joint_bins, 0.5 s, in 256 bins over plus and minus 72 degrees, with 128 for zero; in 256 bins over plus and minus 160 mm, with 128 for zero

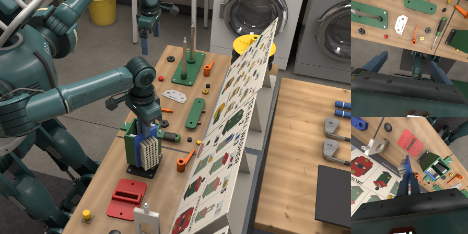R joints 124 22 -112 75 -58 91 -6, 514 -115 303, 1 0 -100, -80 59 0, 7. L joints 145 63 -124 110 -63 98 -138, 381 313 299, 0 0 -100, 0 -100 0, 110. Torso joints 360. Base. Camera 824 -864 1137, -20 69 -69, 96 29 1

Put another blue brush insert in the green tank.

133 116 142 141 134 129 109 0 128 128 128 128 128 128 128 255 128 128 128 128
